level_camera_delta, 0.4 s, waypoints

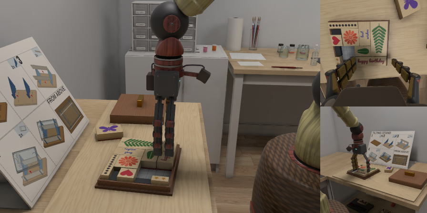R 19 355 701, -1 100 0, 12 0 99, 113. Camera 1216, 0 36 93, 100 -1 0

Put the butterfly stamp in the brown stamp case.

R427486557500480499455
